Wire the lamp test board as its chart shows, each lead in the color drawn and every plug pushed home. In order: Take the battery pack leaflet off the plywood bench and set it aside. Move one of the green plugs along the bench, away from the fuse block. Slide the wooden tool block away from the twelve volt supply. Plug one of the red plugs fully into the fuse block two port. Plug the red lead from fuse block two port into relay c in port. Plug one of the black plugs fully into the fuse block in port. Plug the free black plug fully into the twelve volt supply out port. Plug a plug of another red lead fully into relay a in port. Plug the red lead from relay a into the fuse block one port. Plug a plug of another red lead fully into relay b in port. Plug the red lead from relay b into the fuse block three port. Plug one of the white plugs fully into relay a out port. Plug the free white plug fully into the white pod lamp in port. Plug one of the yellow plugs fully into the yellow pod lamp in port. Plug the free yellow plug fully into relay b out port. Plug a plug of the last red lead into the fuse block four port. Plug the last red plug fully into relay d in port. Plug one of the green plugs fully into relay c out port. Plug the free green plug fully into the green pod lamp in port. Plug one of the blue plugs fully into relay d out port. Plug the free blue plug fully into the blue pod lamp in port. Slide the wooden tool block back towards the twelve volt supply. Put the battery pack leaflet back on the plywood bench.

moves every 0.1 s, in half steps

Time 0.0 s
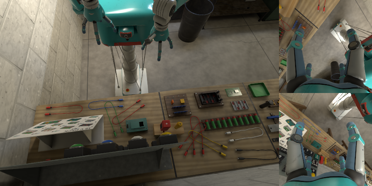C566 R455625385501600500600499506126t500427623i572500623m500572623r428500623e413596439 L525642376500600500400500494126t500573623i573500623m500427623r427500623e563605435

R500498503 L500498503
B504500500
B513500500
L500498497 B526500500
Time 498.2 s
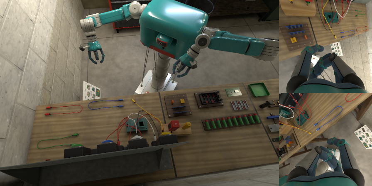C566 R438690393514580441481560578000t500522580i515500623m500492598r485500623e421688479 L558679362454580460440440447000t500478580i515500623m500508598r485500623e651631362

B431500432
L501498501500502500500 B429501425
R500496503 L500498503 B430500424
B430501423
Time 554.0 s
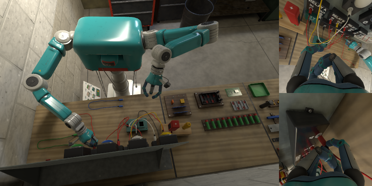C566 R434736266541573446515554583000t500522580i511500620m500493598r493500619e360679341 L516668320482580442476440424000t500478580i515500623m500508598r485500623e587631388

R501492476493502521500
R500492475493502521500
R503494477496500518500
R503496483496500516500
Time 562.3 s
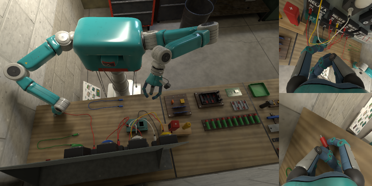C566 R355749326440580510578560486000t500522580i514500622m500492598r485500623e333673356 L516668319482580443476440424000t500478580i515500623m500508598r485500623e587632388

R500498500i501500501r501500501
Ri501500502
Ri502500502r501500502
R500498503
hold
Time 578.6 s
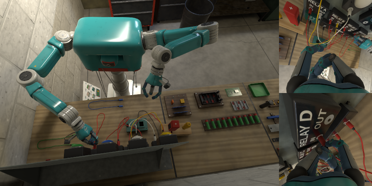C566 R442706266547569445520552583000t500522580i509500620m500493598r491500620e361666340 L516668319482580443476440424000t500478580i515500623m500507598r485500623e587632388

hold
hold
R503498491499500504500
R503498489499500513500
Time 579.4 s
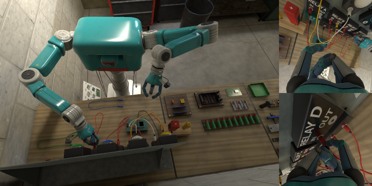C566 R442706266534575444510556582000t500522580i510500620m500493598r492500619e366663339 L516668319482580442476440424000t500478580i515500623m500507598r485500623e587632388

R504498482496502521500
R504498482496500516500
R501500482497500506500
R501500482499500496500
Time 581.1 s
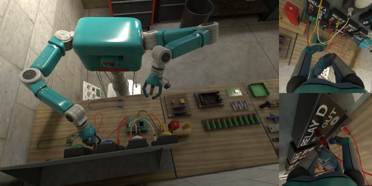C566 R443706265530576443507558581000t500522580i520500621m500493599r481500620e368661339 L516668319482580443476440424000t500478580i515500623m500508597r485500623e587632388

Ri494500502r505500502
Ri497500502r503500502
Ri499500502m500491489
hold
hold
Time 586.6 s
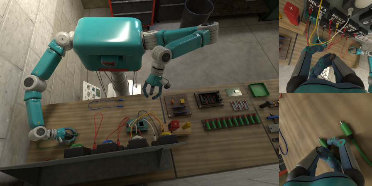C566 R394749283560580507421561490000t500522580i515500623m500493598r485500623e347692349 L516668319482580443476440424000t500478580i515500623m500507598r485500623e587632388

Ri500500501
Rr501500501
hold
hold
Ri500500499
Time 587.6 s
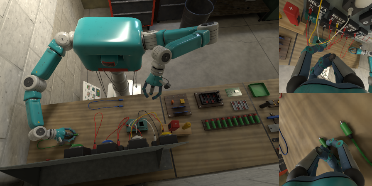C566 R394748283560580507421560490000t500522580i510500623m500493598r488500624e347692349 L516668319482580443476440424000t500478580i515500623m500507598r485500623e587632388

Ri486500491r520500487
hold
Ri485500491
Rr518500489
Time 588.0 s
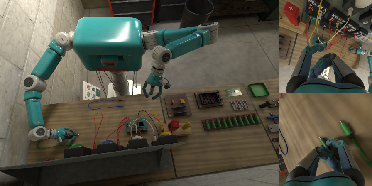C566 R394748283560580507421560490000t500522580i511500623m500493598r490500623e347692349 L516668319482580443476440424000t500478580i515500623m500508597r485500623e587632388

Rr517500489
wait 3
R500494503
R504476507
R507454510500502500500
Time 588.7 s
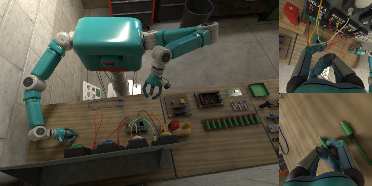C566 R394747284560580507421560491000t500522580i511500623m500493598r490500623e346691350 L516668319482580443476440424000t500478580i515500623m500507598r485500623e587632388

R516434515500510500500
R524424518500518500500
R529428519500526500500
R529438519501532499500
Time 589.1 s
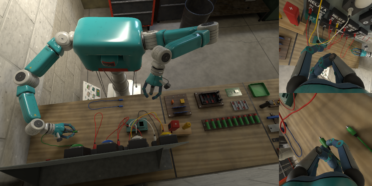C566 R399733287560580500420560500000t500522580i511500623m500493598r490500623e338684353 L516668319482580443476440424000t500478580i515500623m500508598r485500623e587632388

R530444521501534499500
R531444519501534499500
R531444519501536499500
R533442518501536499500
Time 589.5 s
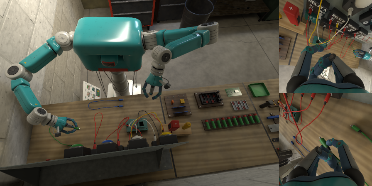C566 R405721290559580485423561521000t500522580i511500623m500493598r490500622e332676357 L516668319482580443476440424000t500478580i515500623m500507598r485500623e587632388

R531444519501534499500
R530442518501534499500
R531446517503536500500
R534448517503536500500
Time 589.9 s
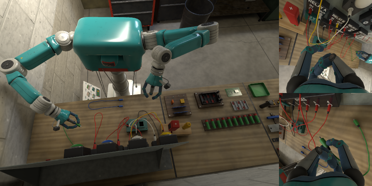C566 R411711293555579473430561538000t500522580i511500623m500493598r490500622e331667359 L516668319482580443476440424000t500478580i515500623m500507598r485500623e587632388

R537454514501534499500
R538464512501534499500e520462488
R544474509501536499500
R547480507501536499500
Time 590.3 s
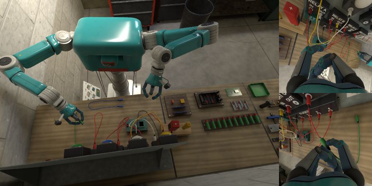C566 R420702296545580460445561557000t500522580i511500623m500492598r490500622e335659356 L516668319482580443476440424000t500478580i515500623m500508598r485500623e587632388

R550488504501536499500
R552492501501534499500
R552494501501534499500
R552492501500536497500
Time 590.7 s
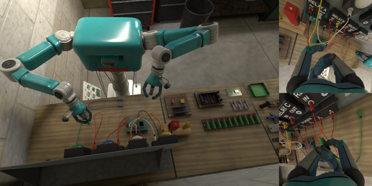C566 R431700296534580450461560570000t500522580i511500623m500493598r490500622e345656349 L516668319482580443476440424000t500478580i515500623m500507598r485500623e587632388

R552492501499536499500
R552492501500536500500
R554494502501536499500
R554494499500534497500e579486476
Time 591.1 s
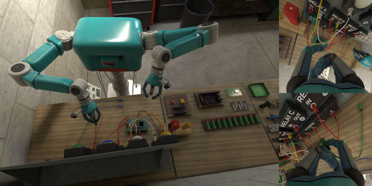C566 R441699296522580444479560577000t500522580i511500623m500493598r490500622e361654342 L516668319482580443476440424000t500478580i515500623m500508598r485500623e587632388

R556500488500532497500
R559508471501530499500
R555520450500520500500
R549526433
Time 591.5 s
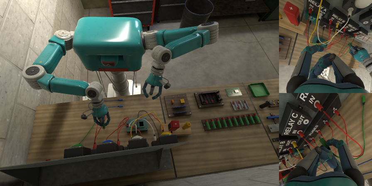C566 R454702289509580441499560580000t500522580i511500623m500493598r490500622e379655338 L516668319482580443476440424000t500478580i515500623m500507598r485500623e587631388

R534524427
R523516433
R512506450
R507500467
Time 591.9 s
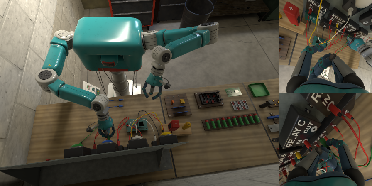C566 R460706276509580440499560580000t500522580i511500623m500493598r490500622e389660337 L516668319482580443476440424000t500478580i515500623m500507598r485500623e587631388

R503496483
R501496493
hold
hold
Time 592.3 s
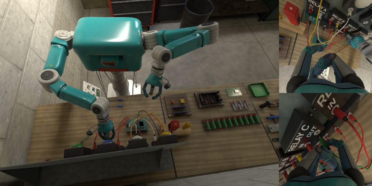C566 R460706272509580440499560580000t500522580i511500623m500492598r490500622e391661337 L516668319482580443476440424000t500478580i515500623m500508598r485500623e587631388

hold
hold
hold
R500498497503500500500
R500498494
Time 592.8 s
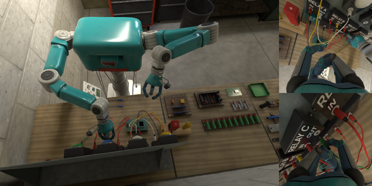C566 R460706272509580441499559581000t500522580i511500623m500493598r490500622e391661337 L516668319482580443476440424000t500478580i515500623m500507598r485500623e587631388

R500496494503500500500
R500496494503500500500
R500496492503502500500
R500496492
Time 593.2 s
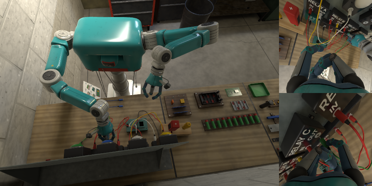C566 R460706270509581443500558582000t500522580i511500623m500492598r490500622e393661337 L516668319482580443476440424000t500478580i515500623m500508597r485500623e587631388

R501496493501500501500
R501496493
hold
hold
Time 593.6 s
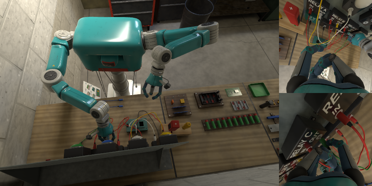C566 R460706268508582443499557582000t500522580i511500623m500493598r490500622e394661337 L516668319482580443476440424000t500478580i515500623m500507598r485500623e587631388

hold
R500498500
R500498497
hold
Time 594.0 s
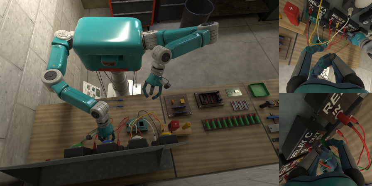C566 R460706268509582443499557582000t500522580i511500623m500493598r490500622e394661337 L516668319482580443476440424000t500478580i515500623m500508598r485500623e587631388

hold
hold
R500498497500500497500
R499498496500500492500
R499498496501500482500
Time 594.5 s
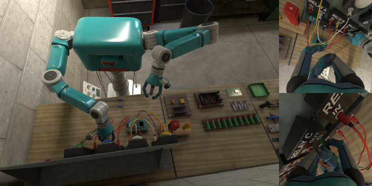C566 R460706268511582443501557582000t500522580i512500623m500493598r490500622e394662337 L516668319482580443476440424000t500478580i515500623m500507598r485500623e587631388

R496498496503500475500
R494500494504500467500
R496500493504500467500
R499498493501500493500
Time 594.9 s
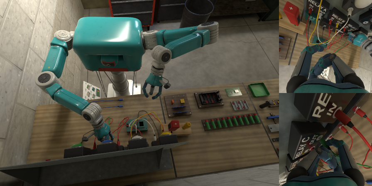C566 R460706267528579445512553584000t500522580i512500623m500493598r490500622e385666336 L516668319482580443476440424000t500478580i515500623m500508598r485500623e587631388

R503496494496500521500
R507496496493500535500
R504496496495500534500
R501496496497500523500
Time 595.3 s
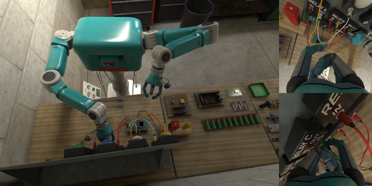C566 R461706267512582444502557582000t500522580i512500623m500492598r491500621e393662337 L516668319482580443476440424000t500478580i515500623m500508598r485500623e587631388

hold
hold
hold
R499498496500500486500
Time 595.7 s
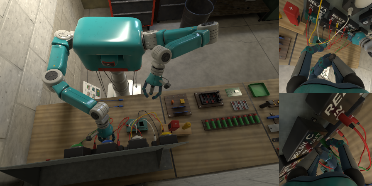C566 R461706267509582444499557582000t500522580i512500623m500493598r491500621e395662337 L516668319482580443476440424000t500478580i515500623m500507598r485500623e587631388

R500500494502500469500
R497500494505500463500
R496500493504500467500
R500498494500500492500
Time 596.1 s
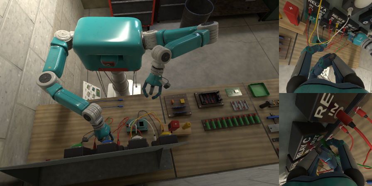C566 R460706267527579446512553584000t500522580i512500623m500493598r491500621e386666336 L516668319482580443476440424000t500478580i515500623m500508598r485500623e587631388

R503496494496500521500
R506496494495500534500
R506496494495500534500
R503498494495500523500
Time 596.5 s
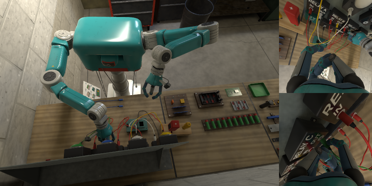C566 R461706267512582444502556583000t500522580i513500623m500493598r492500621e394663337 L516668319482580443476440424000t500478580i515500623m500507598r485500623e587631388

hold
hold
R500496494500500500500i500500499m500491494r500500498
Ri507500500m500490489r491500500
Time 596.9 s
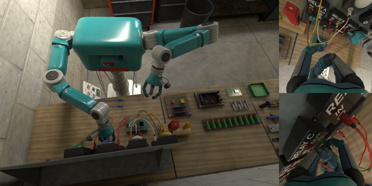C566 R461706267509582443499557582000t500522580i513500623m500493598r492500621e396662337 L516668319482580443476440424000t500478580i515500623m500507598r485500623e587631388

Ri509500499
Ri510500499r491500499
Ri502500500r493500501
R500498503i497500501r497500502
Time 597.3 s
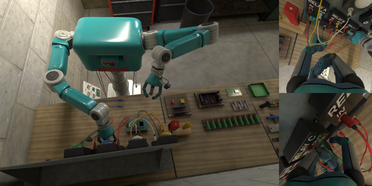C566 R461706266509582443499557582000t500522580i522500622m500492598r483500620e396662337 L516668319482580443476440424000t500478580i515500623m500508598r485500623e587631388

Ri495500501r500500503
hold
Rr502500501
hold
Ri499500500
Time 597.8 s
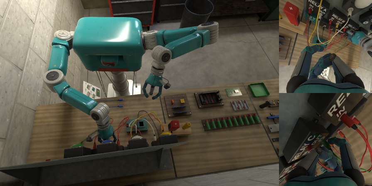C566 R461706266509582443499557582000t500522580i517500623m500493599r483500623e396662337 L516668319482580443476440424000t500478580i515500623m500507598r485500623e587631388

hold
R499496504
R496498510497496500500
R493498516494492500500
R492500517496492499500
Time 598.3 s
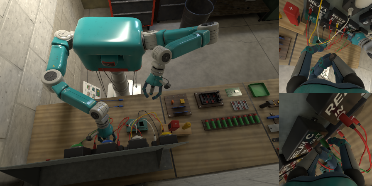C566 R461706267510581442498558581000t500522580i517500623m500492598r483500623e393662337 L516668319482580443476440424000t500478580i515500623m500508597r485500623e587631388

R493500516497492500500m500491489
R497498511
hold
hold
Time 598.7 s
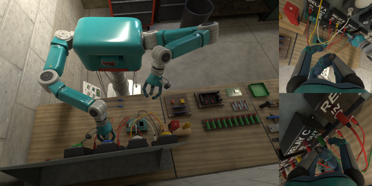C566 R459707270513580441494560580000t500522580i517500623m500493598r483500623e390662337 L516668319482580443476440424000t500478580i515500623m500507598r485500623e587631388

hold
Ri485500495r514500496
Ri481500490r518500490
Ri482500489r518500489
Ri483500488r517500488
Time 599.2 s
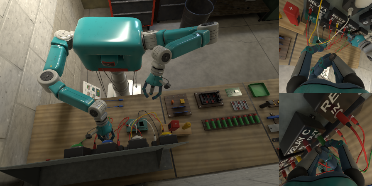C566 R460707270513580441494560580000t500522580i508500620m500492598r491500620e390662337 L516668319482580443476440424000t500478580i515500623m500508597r485500623e587631388

Ri483500488r517500488
hold
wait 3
R503498497
R503498494499500499500
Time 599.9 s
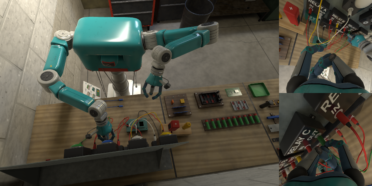C566 R460707270513580441494560580000t500522580i508500620m500493598r491500620e390662337 L516668319482580443476440424000t500478580i515500623m500508598r485500623e587631388

R503498491500498492500
R500498489500498483500
R497498486501500476500
R496498484502502472500
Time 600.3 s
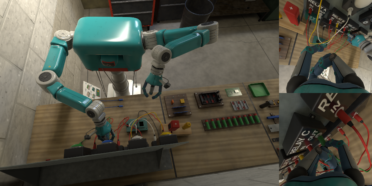C566 R460707269522579442500559581000t500522580i508500620m500492598r491500620e386664336 L516668319482580442476440424000t500478580i515500623m500508598r485500623e587631388

R496498484502500472500
R497498486503500475500
R497500489501500484500
hold
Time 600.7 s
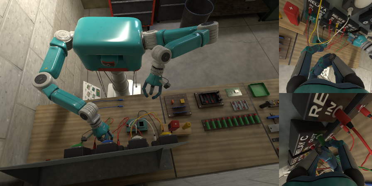C566 R460707268535575444510556582000t500522580i508500620m500493598r490500620e380668336 L516668319482580443476440424000t500478580i515500623m500507598r485500623e587631388

hold
hold
R500498489497500506500
R501498484497502511500
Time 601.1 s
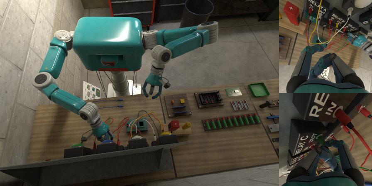C566 R460707268534576444509557582000t500522580i509500620m500493598r490500620e380667336 L516668319482580442476440424000t500478580i515500623m500508598r485500623e587631388

R503498483496502518500
R503500483496500521500
R501500482495500523500
R501500482496500521500
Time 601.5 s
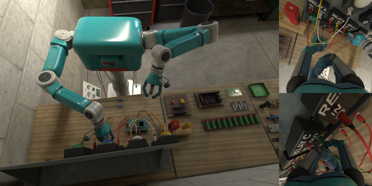C566 R460706268521579442500559581000t500522580i510500620m500493598r491500619e387665336 L516668319482580442476440424000t500478580i515500623m500507598r485500623e587631388

R503500480496500521500
R503500480496502516500
R500500480497502506500
R498500482499500496500
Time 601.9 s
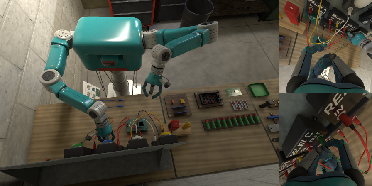C566 R460706268515580442496559580000t500522580i510500620m500493598r492500619e391663337 L516668320482580442476440424000t500478580i515500623m500508598r485500623e587631388

R498500487
R501500493
R500500494499500499500
hold
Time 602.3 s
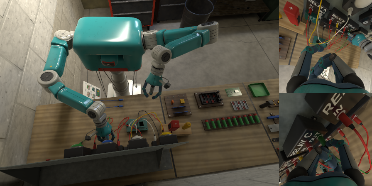C566 R460706268517579442497560580000t500522580i510500620m500492598r492500619e389663337 L516668319482580443476440424000t500478580i515500623m500508598r485500623e587631388

hold
hold
Ri496500496m500491494r502500497
Ri509500499m500490489r491500499
hold
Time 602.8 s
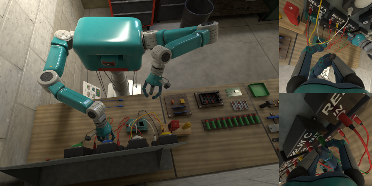C566 R460707268517579442497560580000t500522580i511500618m500493600r490500618e389663337 L516668319482580443476440424000t500478580i515500623m500507598r485500623e587631388

R501498496i509500499r491500499
Ri507500501r492500501
Ri501500503r498500504
Ri495500502r504500502
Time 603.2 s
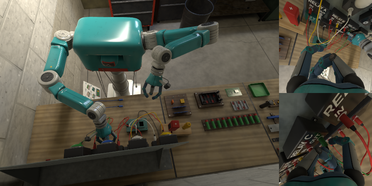C566 R460707267517579441497560580000t500522580i520500619m500493599r480500619e390663337 L516668319482580443476440424000t500478580i515500623m500508597r485500623e587631388

Ri494500502r507500502
Ri496500502r504500502
Ri499500502m500491489r501500503
hold
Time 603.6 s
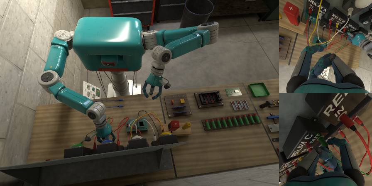C566 R460707267517579441497560580000t500522580i515500623m500493599r485500623e390663337 L516668319482580443476440424000t500478580i515500623m500507598r485500623e587631388

hold
R496482518
R491466535500502500500e475470503
R478454557499506501500
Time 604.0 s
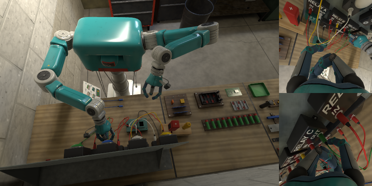C566 R459702272516579441497560580000t500522580i515500623m500492598r485500623e387660337 L516668319482580443476440424000t500478580i515500623m500508598r485500623e587631388

R464454571500510503500
R447460574500516503500
R430470572500522503500
R416496552501528504500
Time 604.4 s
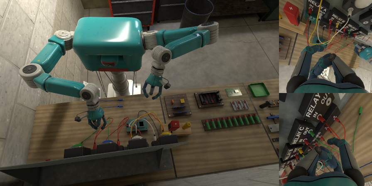C566 R446695287507579439507561579000t500522580i515500623m500492598r485500623e375652339 L516668319482580443476440424000t500478580i515500623m500507598r485500623e587631388

R407520529503532506500
R404536510501534507500
R405544500501534507500
R412554493501532507500e466518506
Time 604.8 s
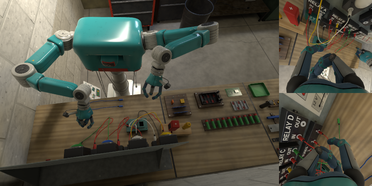C566 R428703289490580440521560577000t500522580i515500623m500493598r485500623e364654341 L516668319482580443476440424000t500478580i515500623m500507598r485500623e587632388

R422560485503532506500
R442574474501530504500
R466586464501524504500
R485592458501518504500
